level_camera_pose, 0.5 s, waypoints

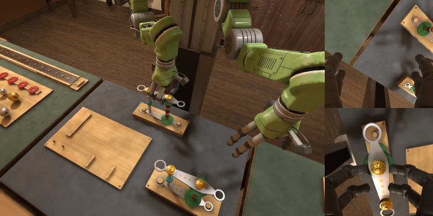R 14 510 481, 0 100 0, -60 0 -80, 33, tips 19 -25 131, 18 24 130, -18 23 130, -18 -24 130. L 279 459 247, 0 100 0, -99 0 -16, 126, tips 18 74 147, 18 -74 147, -18 -74 147, -18 74 147. Base. Camera 1540, 1 77 64, 100 -1 0
R504628370500600500440500420033t500500500i500500500m500500500r500500500 L570615312500600500401500484126t500500500i500500500m500500500r500500500 B500500500

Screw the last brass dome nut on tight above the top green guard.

R503627367500600500509500400032 B499500500
